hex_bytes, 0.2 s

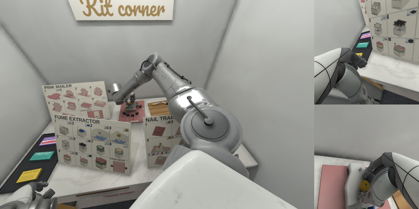R -233 595 694, 0 100 1, 48 -1 88, 33, tips 14 26 134, 25 75 135, 6 74 135, -11 43 70. L -410 527 58, 0 100 0, 79 0 -61, 104, tips 9 10 133, 25 -112 135, 6 -113 135, -11 -113 131. Base. Head -53 41. Camera 659, 0 66 75, 100 0 0

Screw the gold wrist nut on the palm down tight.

7F47FB7FA7FE7FD2F8B287FC80E7FF8008008008008008008008048118008047FE800800800000800800800800800800800800800800800800800800800800800
